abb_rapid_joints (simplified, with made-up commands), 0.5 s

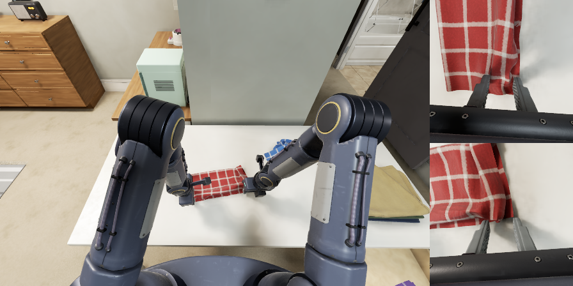R joints -6 50 -11 116 -54 2 45, 447 -149 820, 22 17 -96, 15 -98 -14, 36. L joints -35 58 -30 120 -60 -9 -7, 427 96 821, 26 -11 -96, -96 -11 -25, 36. Torso joints 566. Base. Head 0 49. Camera 52 -1 1577, 66 0 -75, 0 -100 0
T_ROB_R: MoveAbsJ [-6.5,50.1,-10.5,115.9,-54.5,2.4,44.8], v10, fine, tool0;
T_ROB_R: g_MoveTo 35.8;
T_ROB_L: MoveAbsJ [-35.0,58.5,-30.3,119.6,-59.7,-9.0,-6.5], v10, fine, tool0;
T_ROB_L: g_MoveTo 35.7;
Set_torso [565.9];
Set_base [0.0,0.0,0.0];
Set_head [0.1,48.6];

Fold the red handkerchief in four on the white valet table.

T_ROB_R: MoveAbsJ [0.0,46.5,-2.0,115.9,-53.5,10.6,41.5], v80, fine, tool0;
T_ROB_L: MoveAbsJ [-28.3,52.4,-21.2,121.3,-64.1,-0.8,-5.4], v80, fine, tool0;
T_ROB_L: g_MoveTo 35.8;
